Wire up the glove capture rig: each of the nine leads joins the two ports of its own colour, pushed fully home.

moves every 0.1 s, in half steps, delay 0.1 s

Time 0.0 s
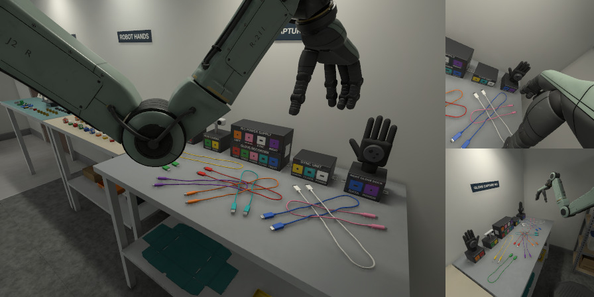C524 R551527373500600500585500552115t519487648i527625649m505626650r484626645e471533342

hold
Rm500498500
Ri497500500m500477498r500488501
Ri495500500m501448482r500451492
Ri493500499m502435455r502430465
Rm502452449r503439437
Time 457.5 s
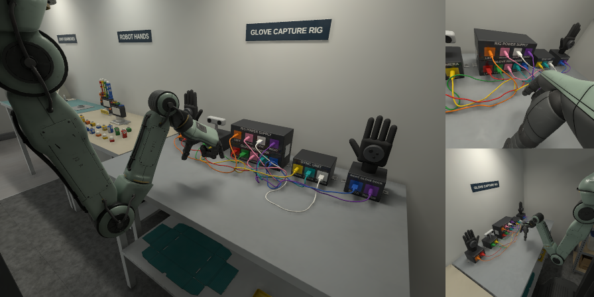C524 R483589437492595531599503516083t519487647i519625648m508553590r486549580e423606376

hold
hold
hold
hold
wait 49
done
